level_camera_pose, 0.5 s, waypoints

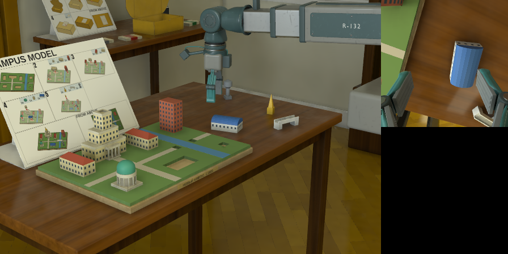R 69 531 1791, -1 100 0, 26 1 97, 78. Base. Camera 646, 0 33 94, 100 0 0
R517633698499600500526501597078 B500500500

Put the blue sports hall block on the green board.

R527646705500600500540500592078
